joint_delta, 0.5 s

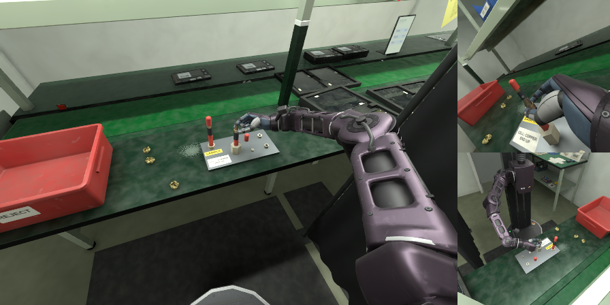R joints 89 34 -131 50 29 56 141, 611 -125 876, -27 90 -34, 96 29 0, 4, tips 13 27 103, 14 51 104, 5 36 59, -9 34 53, -18 33 48. Torso joints 555. Camera 124 -21 1281, 68 -10 -72, -15 -99 -1

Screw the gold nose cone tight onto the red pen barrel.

R499640617792574159370496t504528486i506470483m500500495r500500496l500500496
